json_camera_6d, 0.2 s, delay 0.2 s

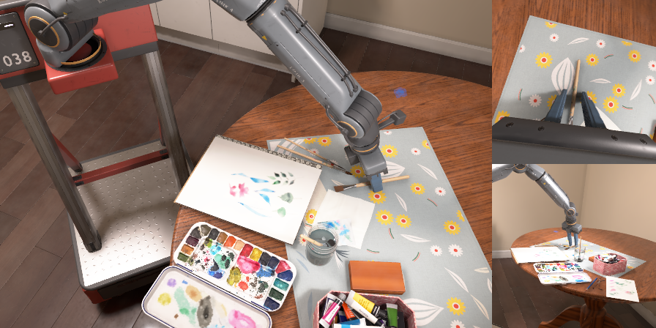R 320 40 1078, 35 52 78, 20 77 -60, 36. Camera 897, -1 -61 -79
{"arm": {"position": [0.320, 0.040, 1.078], "rotation": [0.915, -0.365, -0.173, 0.195, 0.775, -0.601], "gripper": 0.036}}

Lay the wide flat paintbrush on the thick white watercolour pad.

{"arm": {"position": [0.320, 0.040, 1.078], "rotation": [0.915, -0.365, -0.174, 0.195, 0.775, -0.601], "gripper": 0.026}}
